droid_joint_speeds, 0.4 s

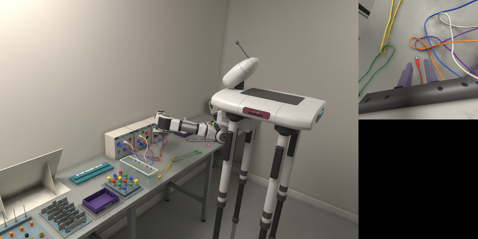R joints -40 99 103 94 82 97 0, 733 14 95, -21 28 -94, 78 62 1, 29. Torso joints 674. Base. Camera -394 1360 966, 54 -76 -35, -80 -60 6

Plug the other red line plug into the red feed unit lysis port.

[0.09, -0.03, 0.08, -0.09, 0.00, 0.06, -0.03, 0.74, 0.000, 0.000, 0.000, 0.000]
